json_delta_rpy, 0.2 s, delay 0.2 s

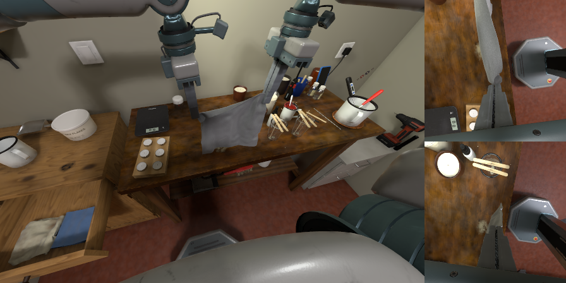R 464 -281 418, 0 10 -100, -100 0 0, 2. L 464 -53 406, 0 -8 -100, -100 0 0, 1. Base. Head -14 50. Camera 130 -21 677, 62 -16 -77, -25 -97 0

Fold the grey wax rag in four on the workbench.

{"right": {"position": {"x": 1.8, "y": 5.7, "z": -18.1}, "grip": 0.00}, "left": {"position": {"x": 1.8, "y": 5.7, "z": -17.8}, "grip": 0.00}}
